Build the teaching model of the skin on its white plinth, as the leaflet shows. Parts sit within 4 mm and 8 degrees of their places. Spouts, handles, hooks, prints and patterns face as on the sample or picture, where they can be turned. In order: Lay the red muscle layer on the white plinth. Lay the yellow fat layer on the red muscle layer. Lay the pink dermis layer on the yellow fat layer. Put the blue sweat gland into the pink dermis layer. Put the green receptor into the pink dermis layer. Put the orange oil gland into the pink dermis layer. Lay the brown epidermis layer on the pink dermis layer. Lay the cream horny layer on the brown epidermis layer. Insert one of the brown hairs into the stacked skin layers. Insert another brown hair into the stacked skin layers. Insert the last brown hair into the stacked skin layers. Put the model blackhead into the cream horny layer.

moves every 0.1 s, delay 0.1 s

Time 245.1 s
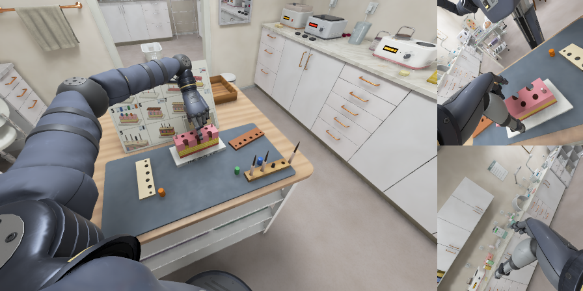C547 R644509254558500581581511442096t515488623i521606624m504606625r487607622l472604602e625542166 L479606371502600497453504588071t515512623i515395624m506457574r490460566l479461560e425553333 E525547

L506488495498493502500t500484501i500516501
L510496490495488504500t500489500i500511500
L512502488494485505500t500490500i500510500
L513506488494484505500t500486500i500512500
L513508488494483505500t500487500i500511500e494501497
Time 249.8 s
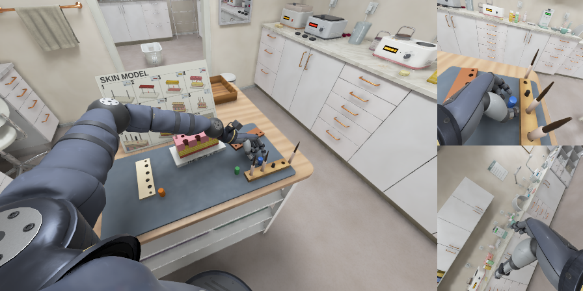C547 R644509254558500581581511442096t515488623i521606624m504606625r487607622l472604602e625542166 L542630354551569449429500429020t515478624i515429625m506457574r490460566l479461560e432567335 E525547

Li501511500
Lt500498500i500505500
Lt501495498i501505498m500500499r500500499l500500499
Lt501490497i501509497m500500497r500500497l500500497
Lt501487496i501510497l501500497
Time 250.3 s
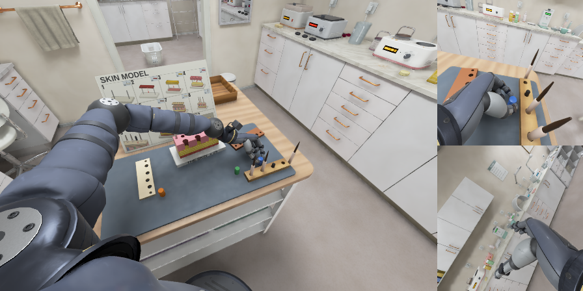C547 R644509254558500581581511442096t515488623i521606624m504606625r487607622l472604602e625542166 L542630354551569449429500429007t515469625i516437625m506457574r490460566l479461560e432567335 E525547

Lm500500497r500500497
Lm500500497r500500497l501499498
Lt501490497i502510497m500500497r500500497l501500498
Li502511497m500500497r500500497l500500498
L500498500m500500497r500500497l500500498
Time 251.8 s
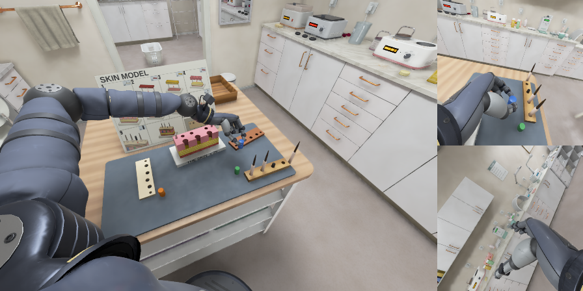C547 R644509254558500581581511442096t515488623i521606624m504606625r487607622l472604602e625542166 L518607357551570449430500429005t515467624i516437625m507455563r490458557l478459551e409554326 E525547

L447489506e469497475
L447488506
L447489506
L447490506
L449492506
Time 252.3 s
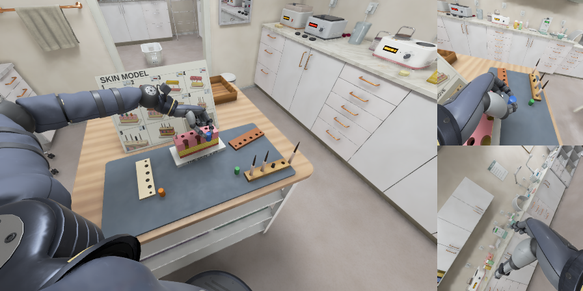C547 R644509254558500581581511442096t515488623i521606624m504606625r487607622l472604602e625542166 L488601360551570449429500429005t515467624i516437625m507455563r490458556l478459551e392554311 E525547

L455497506
L471507503
L488515501
L497512501
hold
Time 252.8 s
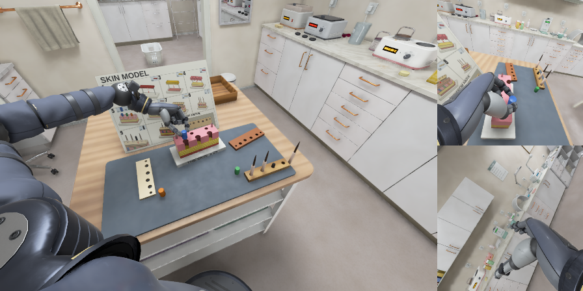C547 R644509254558500581581511442096t515488623i521606624m504606625r487607622l472604602e625542166 L469602362551569449429500429005t515467624i516437625m507455563r490458556l478459551e386555304 E525547

hold
hold
hold
L501501500501500501500
L501503500
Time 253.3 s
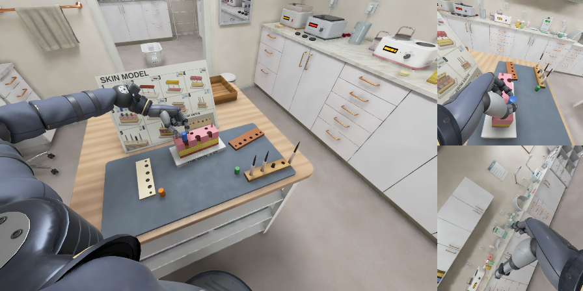C547 R644509254558500581581511442096t515488623i521606624m504606625r487607622l472604602e625542166 L469603362551569449429500429005t515467624i516437625m507455563r490458556l478459551e386555304 E525547

L501504500
L500504500501500500500
L500503500
L500503499
L500503499
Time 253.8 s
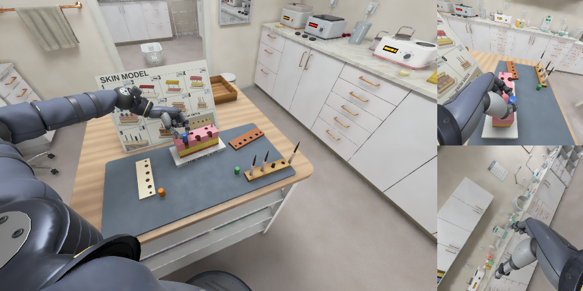C547 R644509254558500581581511442096t515488623i521606624m504606625r487607622l472604602e625542166 L469605362550571450429501429005t515467624i516437625m507455563r490458556l478459551e386555304 E525547

L500503500
L500503500
L500504500
L500505500
L500505500
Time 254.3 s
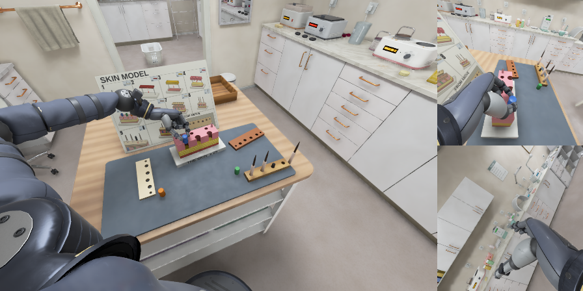C547 R644509254558500581581511442096t515488623i521606624m504606625r487607622l472604602e625542166 L469608362550571450429501429005t515467624i516437625m507455563r490458556l478459551e386556304 E525547

L500504500
L500504500
L500505500
L500504500
L500502500
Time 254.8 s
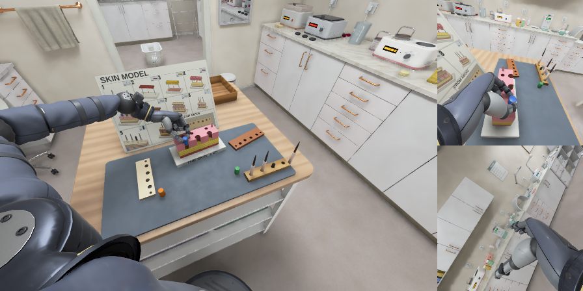C547 R644509254558500581581511442096t515488623i521606624m504606625r487607622l472604602e625542166 L469610362550571450429501429005t515467624i516437625m507455563r490458556l478459551e387556305 E525547

hold
hold
Lt502493498i501508497r500499500
Lt500498499i500503499
Lt500501500i500499500r500501500
Lt500502500i500497500r500501500
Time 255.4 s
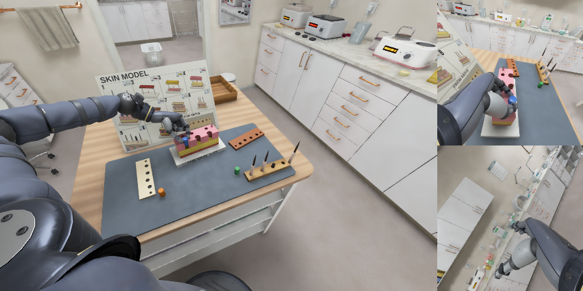C547 R644509254558500581581511442096t515488623i521606624m504606625r487607622l472604602e625542166 L469610362550571450429501429006t516468624i516438625m507455563r490457556l478458551e387556305 E525547

Lt500503500i500496500
Lt500503500i500496500
Lt500504500i500498500m500501502r500500502l500501501
Lm500501506r500500504l500501503
Lm500502507r500501503l501502507
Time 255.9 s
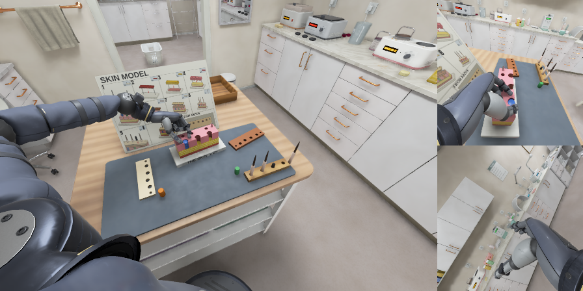C547 R644509254558500581581511442096t515488623i521606624m504606625r487607622l472604602e625542166 L469610362550571450429501429012t515471624i516433625m507455563r490458556l478459551e387556305 E525547

Lt500501500m500501507r500501506
Lt500501500m500500502l500500503
Lm500500502r500500504l500500502
Lm500500502r500500502l500500502
L499499500t500504500i500496500r500500502
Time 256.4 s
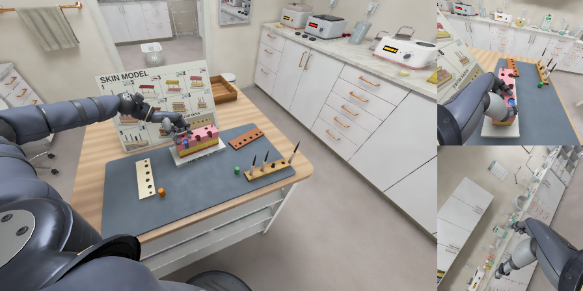C547 R644509254558500581581511442096t515488623i521606624m504606625r487607622l472604602e625542166 L469610362550571450429501429014t515474624i516433625m507457571r490459564l478460558e387556305 E525547

L496493503m499500502
L495487506500499500500m499499502
L505486502499495500500i499499500r500500501
L518488495499491500500m500499501
L533496485500487500500
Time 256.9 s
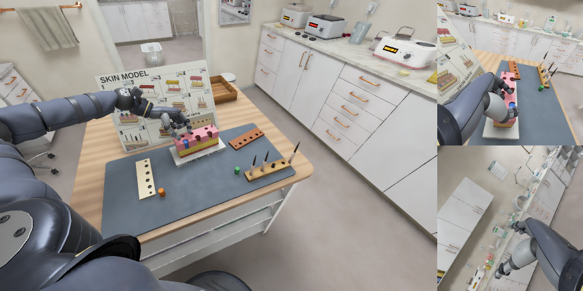C547 R644509254558500581581511442096t515488623i521606624m504606625r487607622l472604602e625542166 L470606363553570452433500426020t515477624i515429625m506457574r490460566l479461559e386556304 E525547

L541503478500484500500
L539505478500486499500
L532504482500488499500
Re500501500 L529505484499489500500e504495506
L525505486500491500500
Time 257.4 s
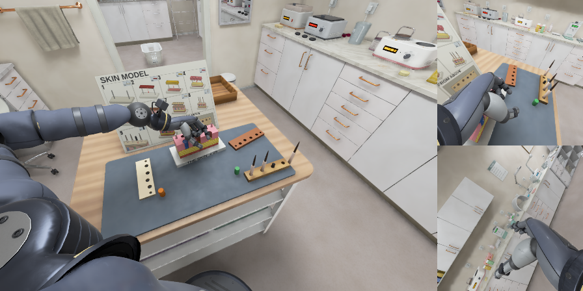C547 R644509254558500581581511442096t515488623i521606624m504606625r487607622l472604602e625542166 L488607354562570465451500413020t515478624i515429625m506457574r490460566l479461559e385555302 E525547

L521504488500492500500
L519506489499493500500
L519506490500493499500
L518508490500493500500
L518517491500493500500e510518510
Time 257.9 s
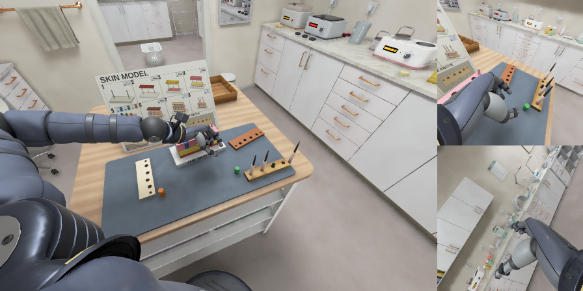C547 R644509254558500581581511442096t515488623i521606624m504606625r487607622l472604602e625542166 L501610347567570475466500406020t515478624i515429625m506457574r490460566l479461559e388554307 E525547

L518528491500493499500
L513529494500495499500
L506523498
L501515500500499500500
hold
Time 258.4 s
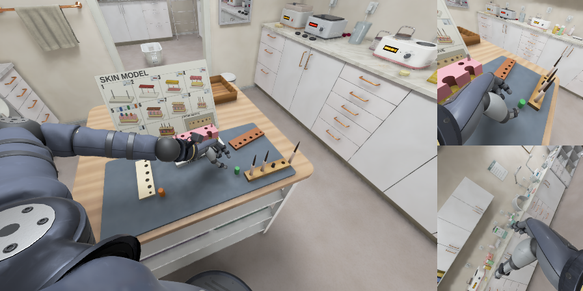C547 R644509254558500581581511442096t515488623i521606624m504606625r487607622l472604602e625542166 L508623344569569481473500404020t515478624i515429625m506457574r490460566l479461559e394564312 E525547

hold
hold
L506504498
L512509497
L518512496
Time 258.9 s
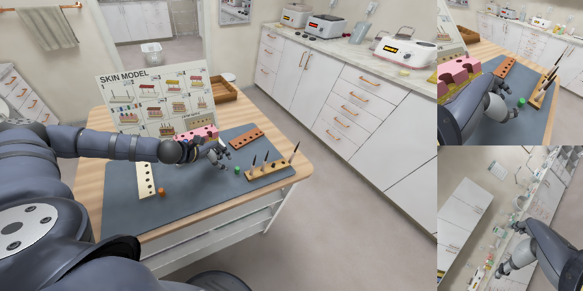C547 R644509254558500581581511442096t515488623i521606624m504606625r487607622l472604602e625542166 L510624344569569481474500404020t515478624i515429625m506456574r490460566l479461559e395566313 E525547

L520512496
L515510496
L510507497
L504503499501499500500
hold
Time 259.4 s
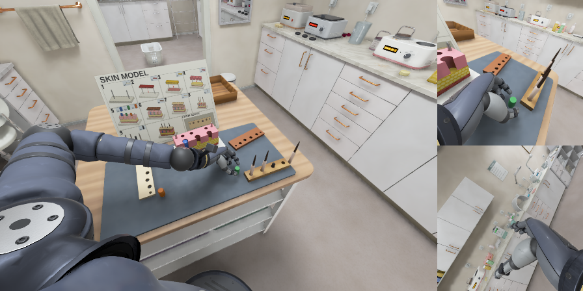C547 R644509254558500581581511442096t515488623i521606624m504606625r487607622l472604602e625542166 L518629342569569481474500403020t515478624i515429625m506456574r490460566l479461559e402573317 E525547

L500500500500500500500
hold
L500500500
Lt500497500i500503500
Lt500489500i501511500
hold
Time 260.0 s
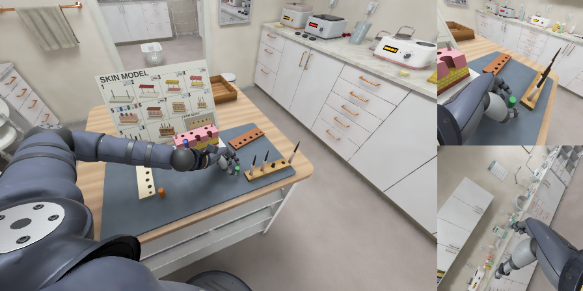C547 R644509254558500581581511442096t515488623i521606624m504606625r487607622l472604602e625542166 L518630342570569482474500403019t515477624i515429625m506457574r490460566l479461559e402573317 E525547

Lt500490500i501511500
Lt500498499i500503499m500500499
Lt501495498i501506498m500500497r500500498l500500498
Lt501491497i501509496r500500497l501500497
Lm500500497
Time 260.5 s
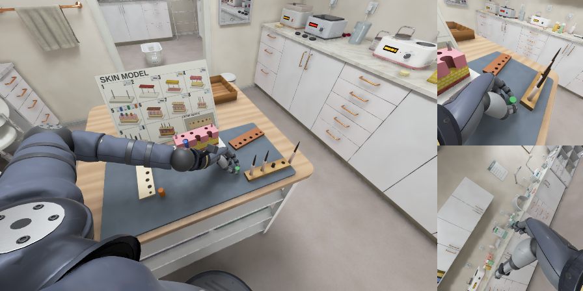C547 R644509254558500581581511442096t515488623i521606624m504606625r487607622l472604602e625542166 L518629342570569482474500403007t515469624i516438625m506456573r490460566l479461559e402573317 E525547

Lt501489497i501509497m500500497r500500497l501499497
Lm500500497r500500497
Lm500500497l500500498
L500498500m500500497r500500497l500500498
L500491500
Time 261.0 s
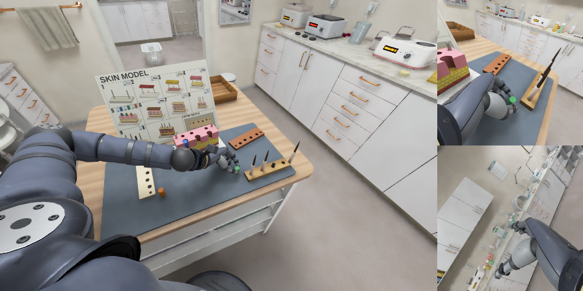C547 R644509254558500581581511442096t515488623i521606624m504606625r487607622l472604602e625542166 L518630342569569482474500403006t515468624i516439625m506456569r491460561l479460555e402573317 E525547

L499482501m500500497r499500497l500499498
L495470503
L489460507m500500497r500499498l500499498e489471496
L479460514
L469466521
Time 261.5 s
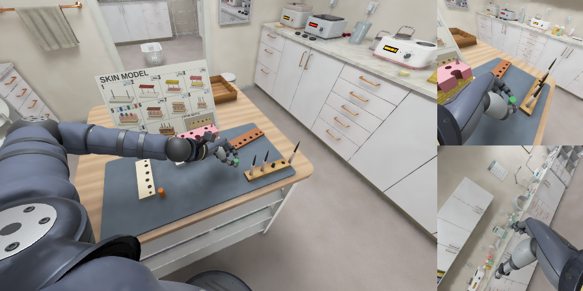C547 R644509254558500581581511442096t515488623i521606624m504606625r487607622l472604602e625542166 L516620343569570482474500403006t515468624i516439625m506456565r490460558l478459552e398565316 E525547

L462475525m500499498r499499499l500499499
L459480528
L458483529
L458484529r500498499
L460487527
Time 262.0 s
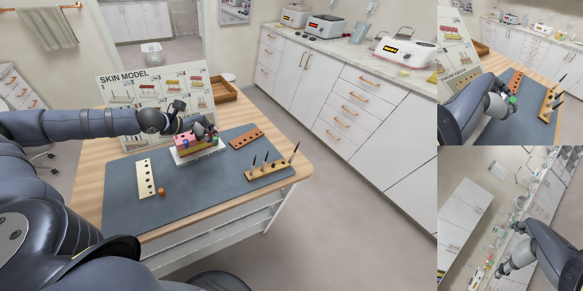C547 R644509254558500581581511442096t515488623i521606624m504606625r487607622l472604602e625542166 L498604356570569482474500403006t515468624i516439625m506455562r490458556l478458551e386555304 E525547

L465492523
L477503515
L490513507
L498511501
L500504500
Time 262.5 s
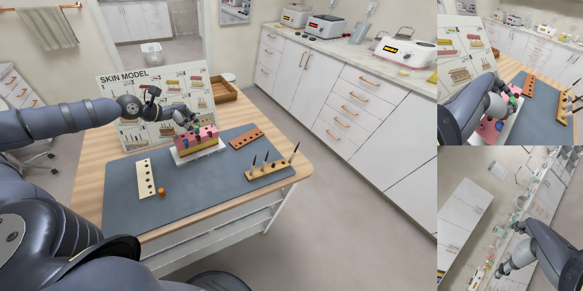C547 R644509254558500581581511442096t515488623i521606624m504606625r487607622l472604602e625542166 L480602367570569481474500403006t515468624i516439625m506455562r490457556l478458551e383555299 E525547

hold
hold
L500501499
L501503499
L501504500
L501504500
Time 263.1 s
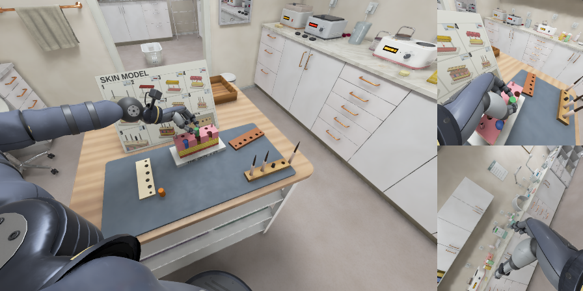C547 R644509254558500581581511442096t515488623i521606624m504606625r487607622l472604602e625542166 L480604367570569481474500403006t515468624i516439625m506455562r490457556l478458551e383555299 E525547

L500504500
L500504500
L500503500
L500503500
L500503500
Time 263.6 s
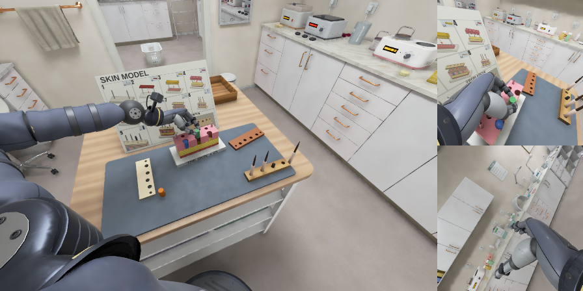C547 R644509254558500581581511442096t515488623i521606624m504606625r487607622l472604602e625542166 L480606367570569481474500403006t515468624i516439625m506455562r490457556l478458551e383555299 E525547

L500503499
L500503499
L500504500
L500505500
L500505500
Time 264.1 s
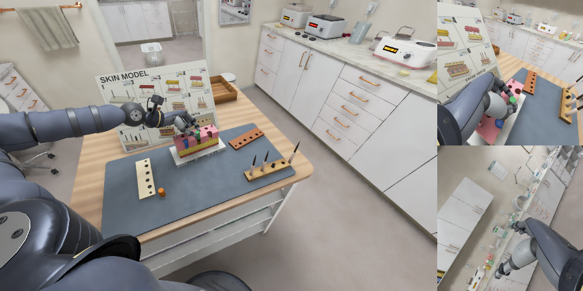C547 R644509254558500581581511442096t515488623i521606624m504606625r487607622l472604602e625542166 L480608367570569481474500403006t515468624i516439625m506455562r490457556l478458551e383555300 E525547

L500505500
L500505500
L500504500
L500502500
L500501500
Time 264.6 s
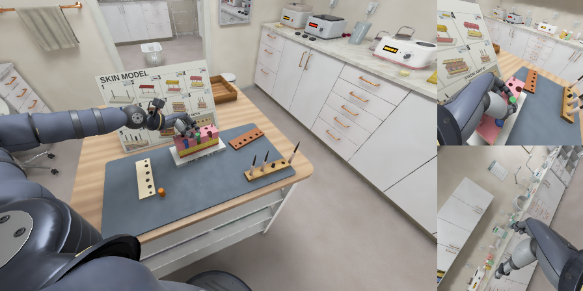C547 R644509254558500581581511442096t515488623i521606624m504606625r487607622l472604602e625542166 L480610367570569481474500403006t515468624i516439625m506455562r490457556l478458551e384556300 E525547

hold
hold
Lt500491498i501508498
Lt500496499i501503499
Lt500501500i500499500
Lt500502500i500498500
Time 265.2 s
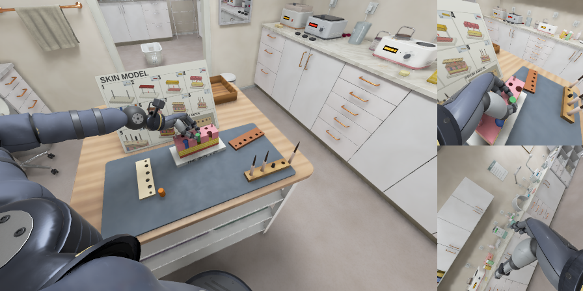C547 R644509254558500581581511442096t515488623i521606624m504606625r487607622l472604602e625542166 L480611367570569481474500403007t515469624i516438625m506455562r490457556l478458551e384556300 E525547

Lt501503500i500497500
hold
hold
Lt500501500
hold
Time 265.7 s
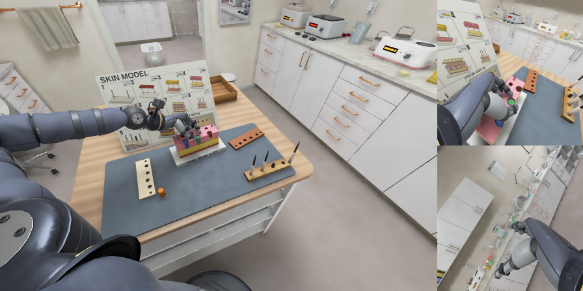C547 R644509254558500581581511442096t515488623i521606624m504606625r487607622l472604602e625542166 L480611367570569481474500403011t516472624i516435625m506455562r490457556l478458551e384556300 E525547

hold
L495493501t500505500i500496500m500501503r500501502l500501501
L489486501i499495500m500501506r500504504l501503503
L481484494500501500500i499495500r500501505l500501504
L475486485500502500500t499502500m500500506r500501503l501503504
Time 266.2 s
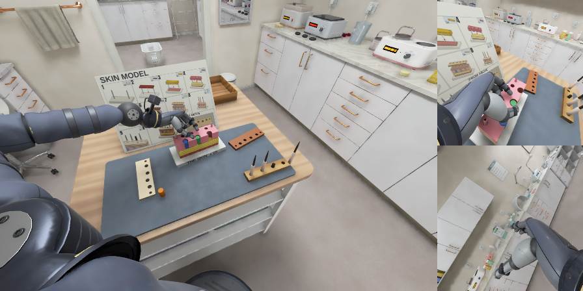C547 R644509254558500581581511442096t515488623i521606624m504606625r487607622l472604602e625542166 L477607367569569481474500403017t515476624i515431625m506456566r490459558l478460552e382555298 E525547

L471493472500504500500m500500506r500500506l501501506
L470501462500505500500t500501500m500500502l501501504e482502457
Re500500500 L470506458500505500500m500500502r500501505e483505453
L470506458500505500500m500500502r500500502l500500501
L470505458500505500500l500500501
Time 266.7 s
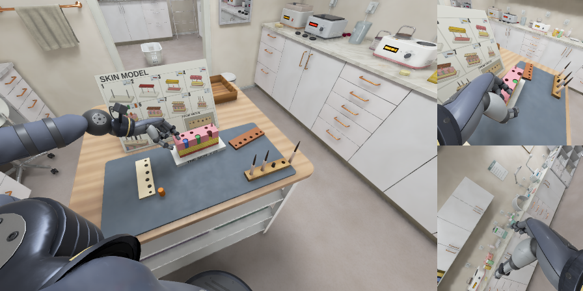C547 R644509254558500581581511442096t515488623i521606624m504606625r487607622l472604602e625542166 L461606349568570477467501406019t515477624i515429625m506456571r490460565l479461558e374555278 E525547

L470507458499505500500
L471509459499505500500m500500501
L473514462500505500500
L478524471500504500500
L485532481499503500500
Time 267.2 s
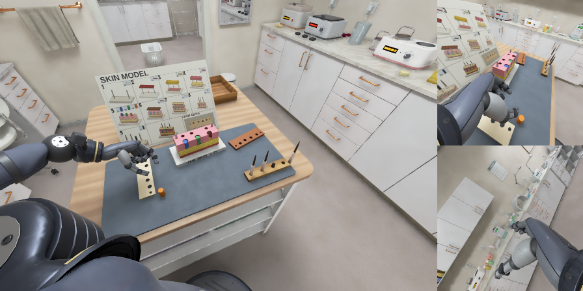C547 R644509254558500581581511442096t515488623i521606624m504606625r487607622l472604602e625542166 L447610328566570472460501408019t515477624i515429625m507457574r490460566l479461559e371558251 E525547

L492530491
L497522497
L500511500e501508502
L501503500e500503500
hold
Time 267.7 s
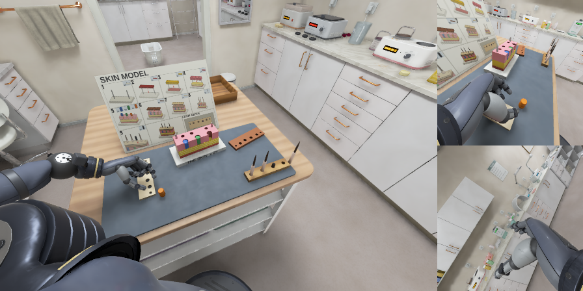C547 R644509254558500581581511442096t515488623i521606624m504606625r487607622l472604602e625542166 L443623323565569469458500409019t515477624i515429625m507457574r490460566l479461559e372562248 E525547

hold
hold
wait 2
L500500501
hold
hold
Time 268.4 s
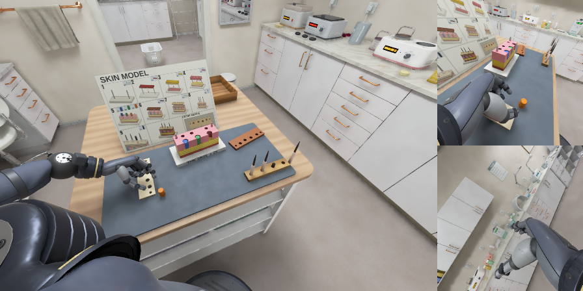C547 R644509254558500581581511442096t515488623i521606624m504606625r487607622l472604602e625542166 L443623323565570469458500409019t515477624i515429625m507457574r490460566l479461559e372562249 E525547

hold
L505504497
L512508493
L517511491501500500500
L518513490
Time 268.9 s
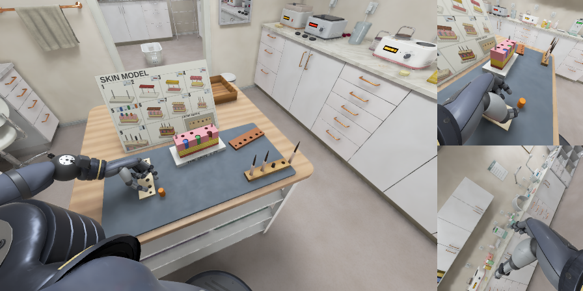C547 R644509254558500581581511442096t515488623i521606624m504606625r487607622l472604602e625542166 L445625322565569469458500409019t515477624i515429625m507457574r490460566l479461559e372562249 E525547

L515510492
L510507495
hold
hold
hold
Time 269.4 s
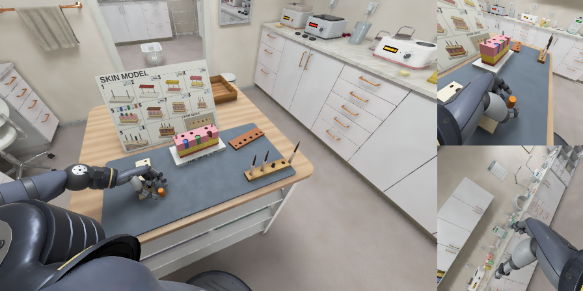C547 R644509254558500581581511442096t515488623i521606624m504606625r487607622l472604602e625542166 L452630318565570470458500409019t515477624i515429625m507457574r490460566l479461559e371563251 E525547

L500500500
Lt500497500i500503500
Lt500489501i501511501
hold
Lt500490500i501510500
Lt500496498i500505498
Lt500492497i501509497m500500497r500500497l500499498
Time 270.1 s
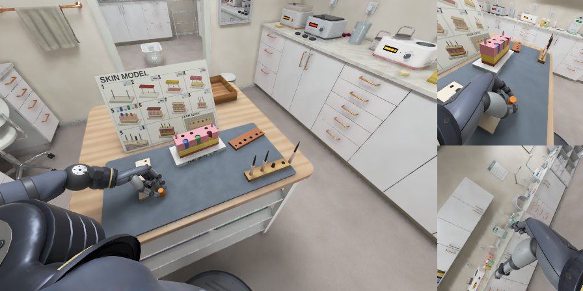C547 R644509254558500581581511442096t515488623i521606624m504606625r487607622l472604602e625542166 L452630318565570470458500409007t515469625i516437626m507456574r490460566l479461559e371563251 E525547

Lt501489496i502512496l501500497
Li502510497m500500497r500500497l501499497
Lt501488497i502511497m500500497r500500497l501499498
Lt501489497m500500497r500500497l501500498
Lm500500497l500500498
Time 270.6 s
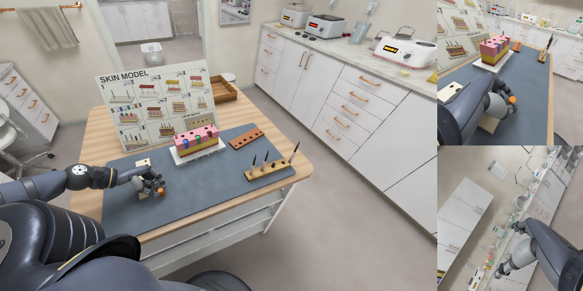C547 R644509254558500581581511442096t515488623i521606624m504606625r487607622l472604602e625542166 L452630318565570470458500409006t515468624i516439625m507456571r490460562l479460556e371563251 E525547

L500499500i501511496m500500497r500500497l500500498
L500492500
L501483501m500500497r500499497l500499498
L503471504500499500500
L507462509500498500500m500500497l500499498
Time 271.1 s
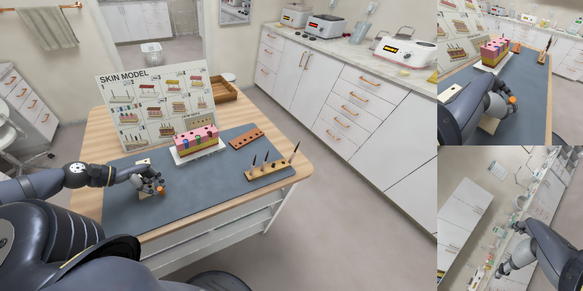C547 R644509254558500581581511442096t515488623i521606624m504606625r487607622l472604602e625542166 L452626319565570470458500409006t515468624i515439625m507456566r490460559l479460553e371561250 E525547

L515464519500495500500m500499498r500499498
L522470529499492500500
L526479536499489500500
L528486538500489500500m500500499r499498499l500499499
L527489535500490499500
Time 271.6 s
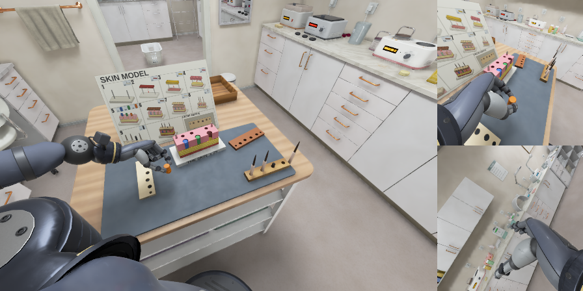C547 R644509254558500581581511442096t515488623i521606624m504606625r487607622l472604602e625542166 L459610329567570476466500406006t515468624i515439625m507455563r490458556l478459551e371551262 E525547

L524491530500491499500
L522491528500491499500
L523490531500490499500
L524490534500489500500
L526489538500489500500
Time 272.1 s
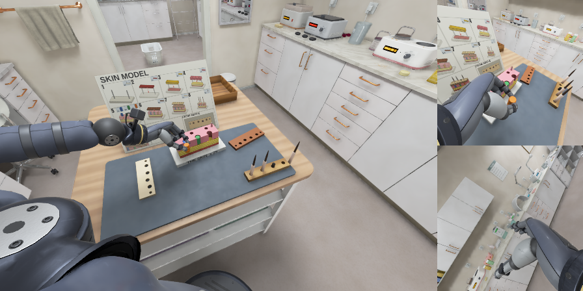C547 R644509254558500581581511442096t515488623i521606624m504606625r487607622l472604602e625542166 L474604349571569489485500401006t515468624i515439625m507455563r490457556l478458551e375550283 E525547

L529489539500488500500
L528492538500488500500
L525497534500489500500
L516506522501493500500
L507513509501497500500
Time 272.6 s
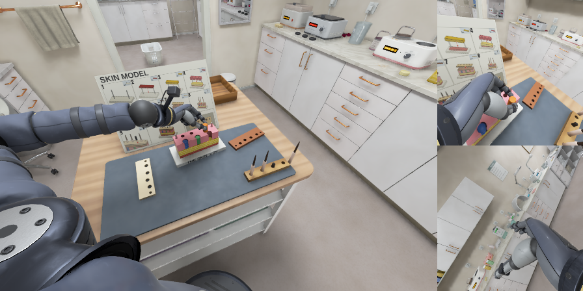C547 R644509254558500581581511442096t515488623i521606624m504606625r487607622l472604602e625542166 L489600370572570503505499400006t515468624i515439625m507455562r490457556l478458551e386558304 E525547

L501511501
L499504499
hold
hold
hold
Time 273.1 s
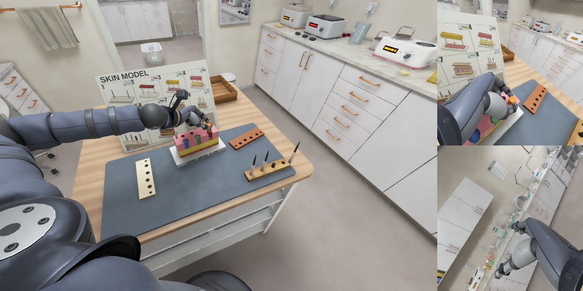C547 R644509254558500581581511442096t515488623i521606624m504606625r487607622l472604602e625542166 L491603373572569506508500400006t515468624i515439625m507455562r490457556l478458551e388560306 E525547

L501502500
L501504501500500501500
L500505501
L500504500
L500503500
